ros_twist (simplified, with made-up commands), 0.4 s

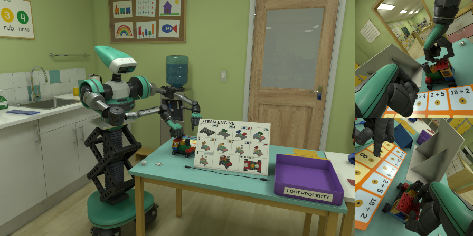R 490 148 103, 0 0 -100, 98 22 0, 9, tips 17 28 106, 18 60 108, 6 44 74, -10 40 66, -21 39 60. L 502 303 140, 20 -36 -91, -63 67 -40, 0, tips 21 -44 80, 17 -47 124, 6 -44 75, -10 -40 66, -22 -38 60. Base. Camera 1620 -1143 655, -64 73 -23, 75 66 1

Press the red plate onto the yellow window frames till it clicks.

right_twist: {linear: {x: -0.003, y: 0.003, z: -0.011}, angular: {x: 0.00, y: 0.00, z: 0.00}}
right_gripper: {position: 0.000}
right_thumb: {thumb_x: 0.002, thumb_y: 0.013, thumb_z: 0.001}
right_index: {index_x: 0.004, index_y: -0.015, index_z: 0.001}
right_middle: {middle_x: 0.000, middle_y: 0.000, middle_z: 0.000}
right_ring: {ring_x: 0.000, ring_y: 0.000, ring_z: 0.000}
right_little: {little_x: 0.000, little_y: 0.000, little_z: 0.000}
left_twist: {linear: {x: 0.000, y: 0.000, z: 0.000}, angular: {x: 0.00, y: 0.00, z: 0.00}}
left_gripper: {position: 0.000}
left_thumb: {thumb_x: 0.000, thumb_y: 0.000, thumb_z: 0.000}
left_index: {index_x: 0.000, index_y: 0.000, index_z: 0.000}
left_middle: {middle_x: 0.000, middle_y: 0.000, middle_z: 0.000}
left_ring: {ring_x: 0.000, ring_y: 0.000, ring_z: 0.000}
left_little: {little_x: 0.000, little_y: 0.000, little_z: 0.000}
cmd_vel: {linear: {x: 0.000, y: 0.000}, angular: {z: 0.000}}
